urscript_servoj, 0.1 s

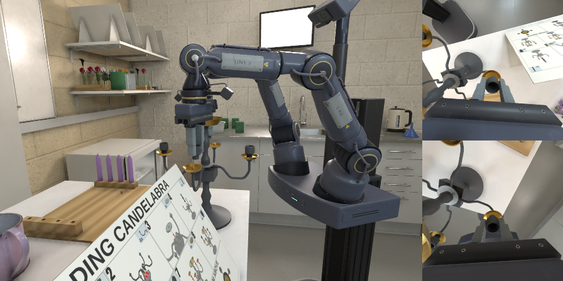R joints -41 39 -27 65 0 95 19, 479 -61 1177, -17 0 -99, 0 -100 0, 28. L joints -13 41 -6 48 -16 94 143, 589 200 1177, 0 0 -100, 70 72 0, 28. Torso joints 573. Base. Camera 724 815 1330, -27 -94 -20, -96 28 -1
servoj([-0.7172, 0.6748, -0.4671, 1.1337, 0.0062, 1.6636, 0.3328]) # right
rq_move(191) # right
servoj([-0.2292, 0.7210, -0.1108, 0.8313, -0.2707, 1.6415, 2.5024]) # left
rq_move(190) # left
set_torso([0.573])
set_base([0.000, 0.000, 0.0000])

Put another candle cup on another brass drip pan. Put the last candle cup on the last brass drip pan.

servoj([-0.7183, 0.6722, -0.4673, 1.1386, 0.0056, 1.6613, 0.3332]) # right
rq_move(254) # right
servoj([-0.2308, 0.7255, -0.1107, 0.8245, -0.2703, 1.6444, 2.5038]) # left
rq_move(255) # left
